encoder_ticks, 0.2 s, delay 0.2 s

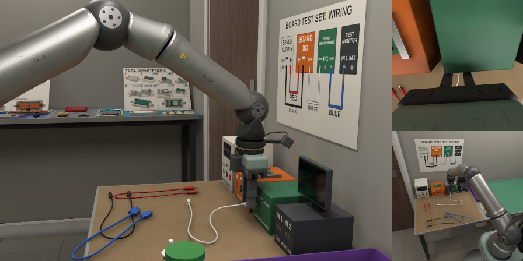R joints 68 55 -15 71 17 55 5, 209 -629 50, 4 -1 -100, -100 1 -4, 24. Torso joints 470. Camera -654 -332 365, 97 -19 -16, -19 -98 0
2817,2679,1883,2852,2243,2675,2105,24,470

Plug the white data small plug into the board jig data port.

2816,2672,1881,2858,2242,2673,2105,27,470
